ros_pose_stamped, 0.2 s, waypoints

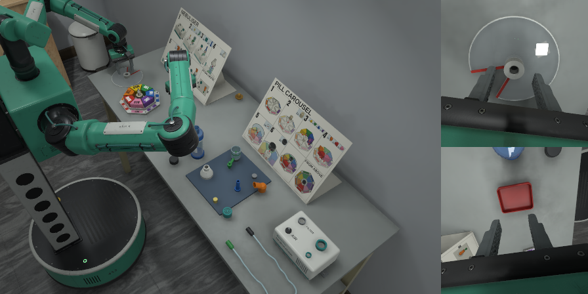R 521 -218 203, 0 1 -100, -100 -1 0, 42. L 491 306 45, 0 -1 -100, -98 17 0, 57. Base. Camera 2 -1215 1239, 38 53 -76, 82 -57 1
right_pose: {position: {x: 0.5215, y: -0.2175, z: 0.2028}, orientation: {x: -0.711, y: 0.703, z: 0.002, w: 0.003}}
right_gripper: {position: 0.0419}
left_pose: {position: {x: 0.4913, y: 0.3059, z: 0.0450}, orientation: {x: 0.643, y: -0.766, z: 0.005, w: 0.004}}
left_gripper: {position: 0.0569}
base: {forward: 0.0000, left: 0.0000, turn_left: 0.000}

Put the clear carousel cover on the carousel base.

right_pose: {position: {x: 0.5218, y: -0.2177, z: 0.2026}, orientation: {x: -0.711, y: 0.703, z: 0.002, w: 0.003}}
left_pose: {position: {x: 0.4911, y: 0.3058, z: 0.0298}, orientation: {x: 0.643, y: -0.766, z: 0.005, w: 0.003}}
base: {forward: 0.0000, left: 0.0001, turn_left: 0.000}
